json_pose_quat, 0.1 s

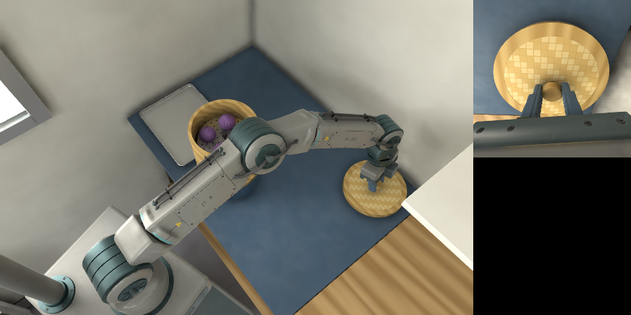R 671 -344 45, -2 -20 -98, 99 -13 0, 29. Camera 67 -350 1042, 38 34 -86, 59 -81 -5
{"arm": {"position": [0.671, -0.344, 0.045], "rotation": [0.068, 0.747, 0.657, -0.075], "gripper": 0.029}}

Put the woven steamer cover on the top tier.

{"arm": {"position": [0.670, -0.341, 0.057], "rotation": [0.069, 0.747, 0.657, -0.074], "gripper": 0.000}}
